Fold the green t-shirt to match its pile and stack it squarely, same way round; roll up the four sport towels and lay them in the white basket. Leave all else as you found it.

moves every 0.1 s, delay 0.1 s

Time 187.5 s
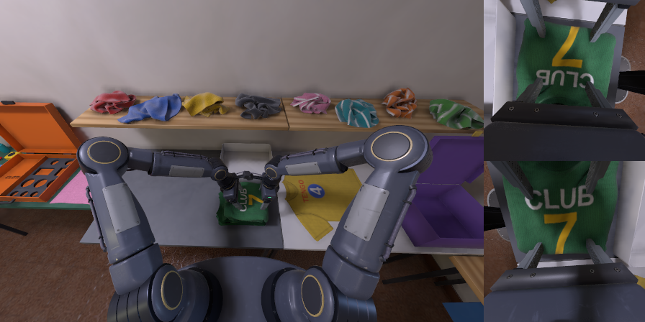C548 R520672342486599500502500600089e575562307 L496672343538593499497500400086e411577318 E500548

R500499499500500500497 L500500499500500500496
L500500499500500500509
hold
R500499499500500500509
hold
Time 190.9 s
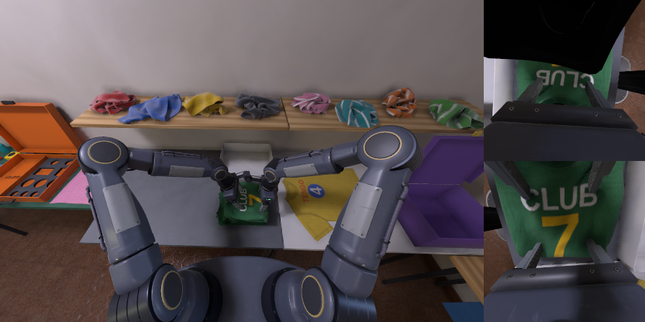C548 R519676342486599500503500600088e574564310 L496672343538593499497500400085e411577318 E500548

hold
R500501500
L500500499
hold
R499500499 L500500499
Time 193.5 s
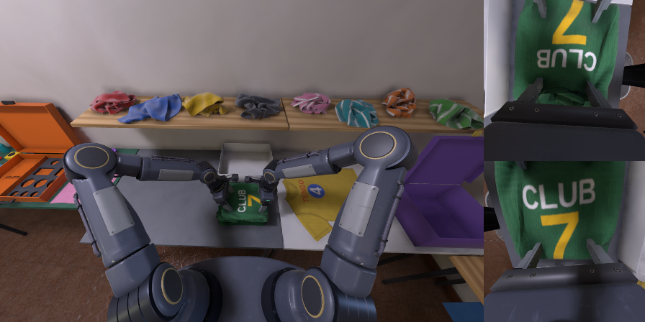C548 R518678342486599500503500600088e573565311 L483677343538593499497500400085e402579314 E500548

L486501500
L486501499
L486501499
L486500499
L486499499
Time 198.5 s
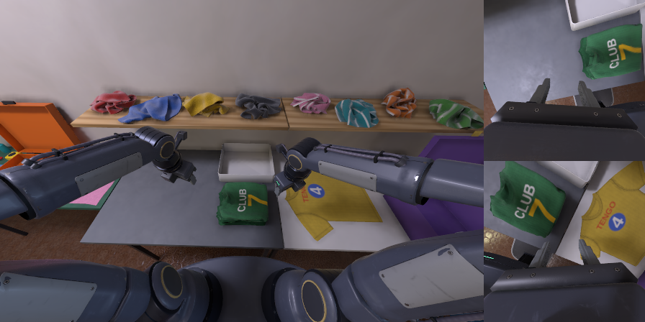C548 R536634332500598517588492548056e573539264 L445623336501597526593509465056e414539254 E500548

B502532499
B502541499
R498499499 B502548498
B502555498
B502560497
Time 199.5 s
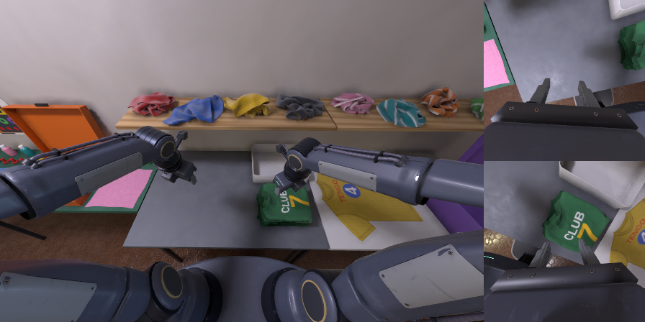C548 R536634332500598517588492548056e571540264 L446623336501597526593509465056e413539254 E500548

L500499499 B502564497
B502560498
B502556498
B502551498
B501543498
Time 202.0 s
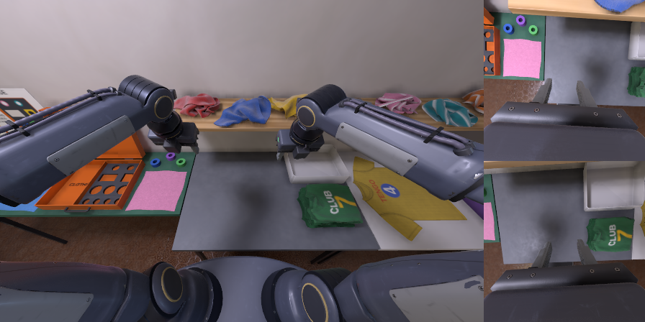C548 R534596343500594535600500500050e575539257 L454591345500593537600500499049e415539256 E500548

R495473527503501500500 L515479525
R494475530503500499500 L516481530502500500500
R493477535 L518482534
R493478539502500500500 L519482537502500500500
R493479543503500500500 L521484541
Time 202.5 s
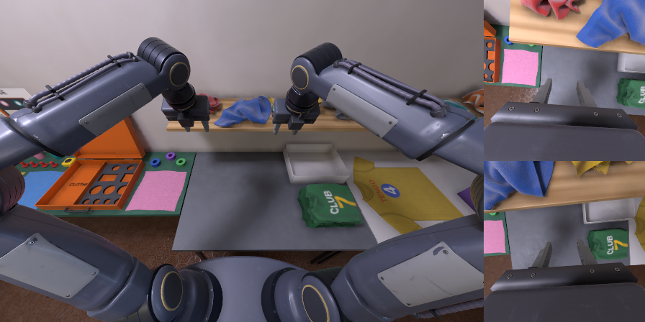C548 R530582360501592538600500499050e570540274 L463581361500592540600500499049e414545282 E500548

R494482542504500500500 L520486541502500500500e522516550
R494486536 L517489536
R495490527502500500500 L513493527502500500500
R498495513 L506496512
R499497502 L502497502
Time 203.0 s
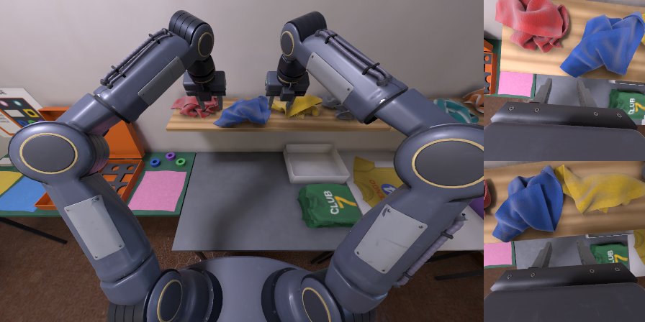C548 R527575379501591542600500499050e563544288 L472575379500591542600500500049e424551299 E500548

hold
hold
R503500495 L501505503
R507501489 L502510507501500500500
R510501482 L503515510502501500500
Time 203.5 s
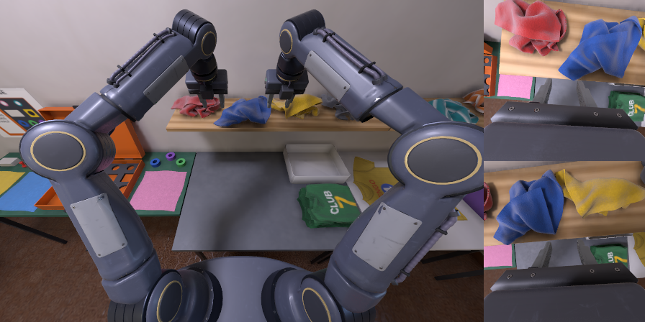C548 R528575378501591542600500499050e564544287 L473576380500591542600500499049e425552300 E500548

R512502477 L504519512503501500497
R514504475500499500500 L504520512503500500500
R514505475 L503518510502500500500
R513505476 L503515507502500500500
R512506477 L502513504
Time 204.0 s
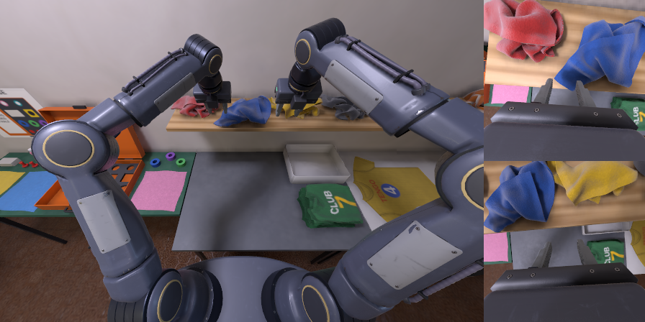C548 R535577366500591542600500500050e571540272 L474586387501589546600500499046e424554303 E500548

R513508477 L502512503
R512509477 L502511503
R512510478 L501510502e498505505
R511511478 L501508501e497505505
R509510482 L500505500
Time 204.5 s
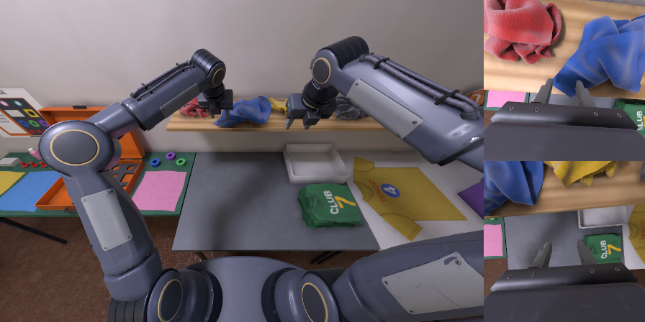C548 R541582354500591542600500500050e575539257 L476593389500588547600500499046e423556305 E500548

R506507487 L500503499
hold
R501500497
hold
hold
hold
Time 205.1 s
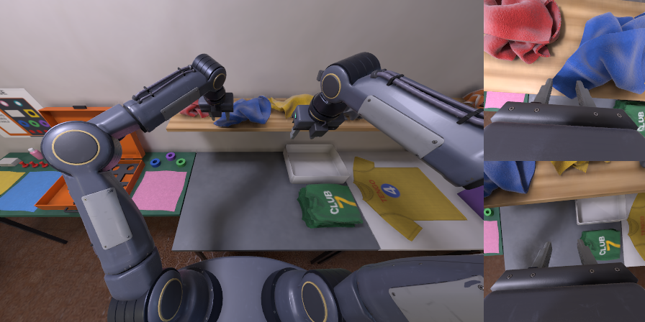C548 R544585350500591542600500500050e575539253 L476594390501588547600500499046e423556306 E500548

hold
hold
L500499498
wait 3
L500502499
L501504499
L501505498
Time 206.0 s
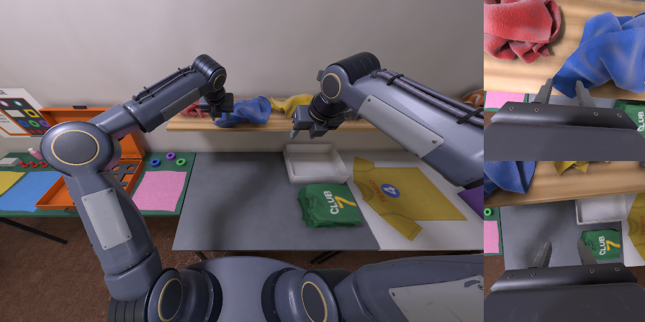C548 R544585350500591542600500500050e575539253 L476595389501588547600500499046e423556306 E500548

L501505498
hold
hold
hold
L500500499
L500501499
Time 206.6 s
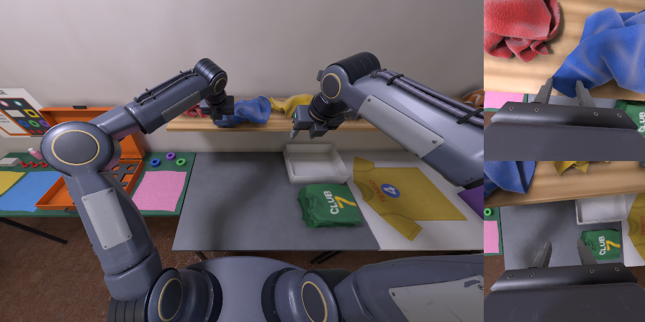C548 R544585350500591542600500500050e575539253 L476597389501588547600500499046e422556306 E500548

L500502499
hold
L499501499
L499502499
hold
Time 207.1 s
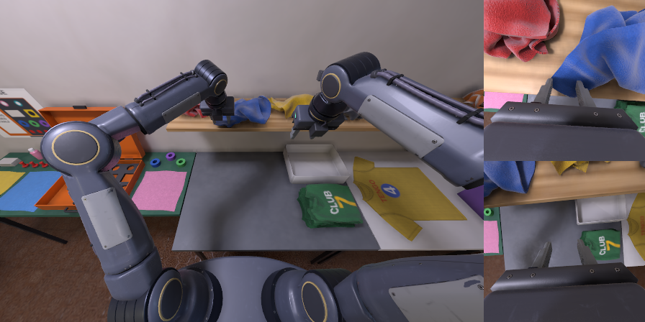C548 R544585350500591542600500500050e575539254 L476598389501588547600500499046e422557306 E500548

L500501499
L500501499
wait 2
L499501499500500500495
hold
L500502499500500500494
hold
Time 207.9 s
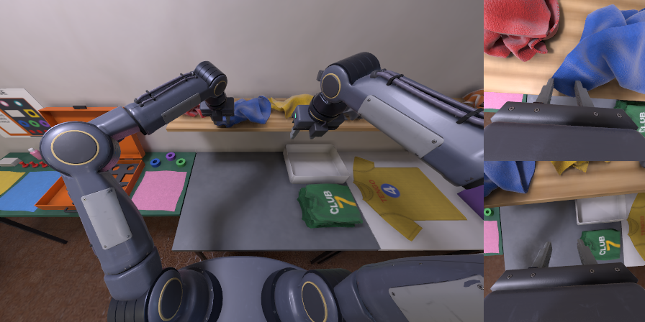C548 R544585350500591542600500500050e575539254 L476598389501588547600499499040e422557306 E500548

hold
L499502499500500501500
L499502499500500501495
hold
L499502499500500500497
hold
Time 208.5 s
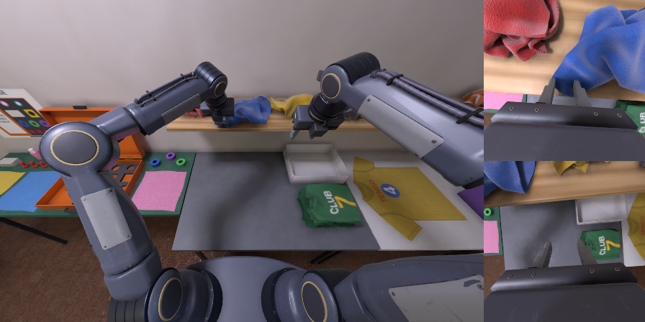C548 R544585350500591542600500500050e575539254 L477598389501588548600499499033e422556306 E500548

L498502499500499501496
hold
hold
hold
L498502499499500501494
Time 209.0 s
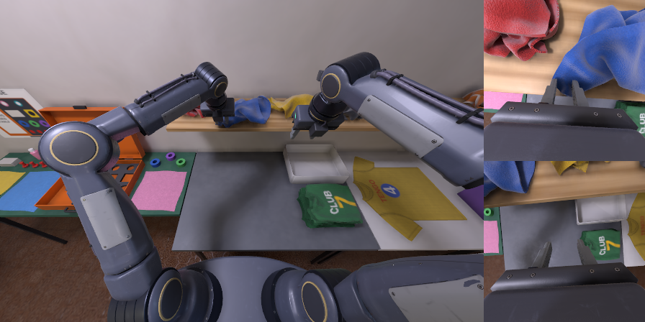C548 R544585350500591542600500500050e575539254 L477598389501588548600499499029e422556305 E500548

hold
hold
hold
L499502500500500500494
hold
hold
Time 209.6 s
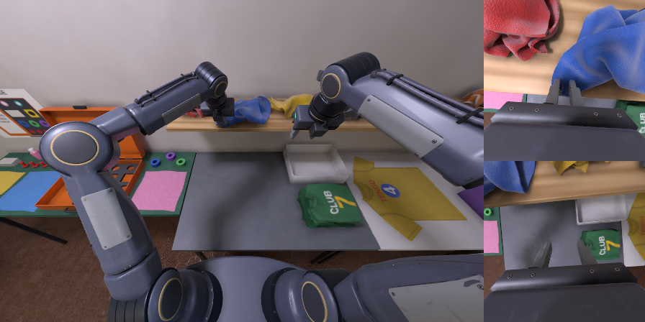C548 R544585350500591542600500500050e575539254 L477598389501588548600500499018e422556306 E500548

hold
L498502499500500501494
hold
hold
hold
L498502499499500500496
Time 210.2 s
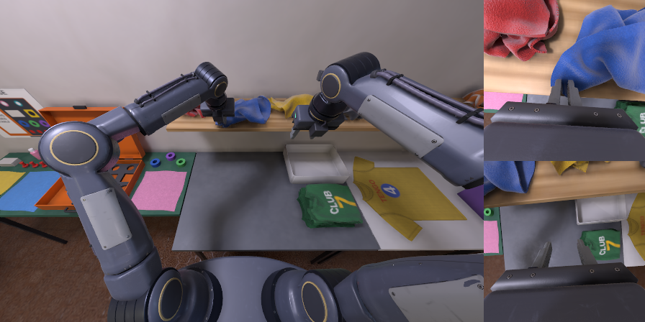C548 R544585350500591542600500500050e575539254 L477598389501588548600500499012e422556305 E500548

hold
L499502500500500501497
hold
L499503499
hold
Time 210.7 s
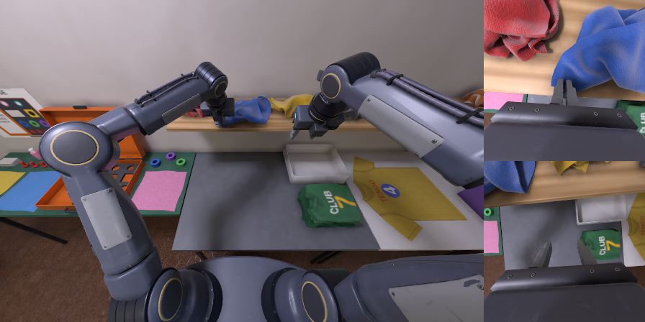C548 R544585350500591542600500500050e575539254 L477598389501588548600500498005e422556306 E500548

L499502499
L499502499499499500490
hold
hold
L499502500500500500500
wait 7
R501503496501498500503 L499496499
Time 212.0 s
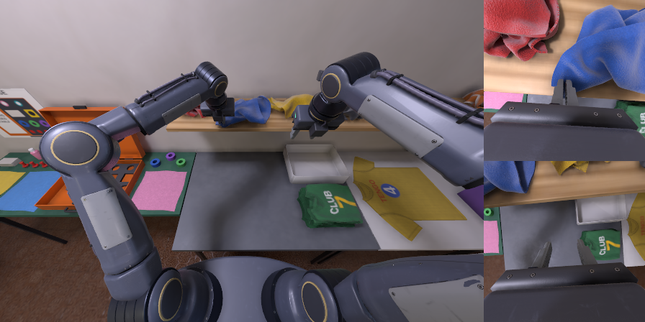C548 R544585350500591542600500500050e575539254 L476598389501588547600500499004e422556306 E500548

R502508493502495500509 L498488498
R503512489504492501500 L498479495501500500500
R503514486505490501515 L498472493502500500500
R503515485505489500500 L498470491502500500500
R502516487504489500507 L498472491502500500500
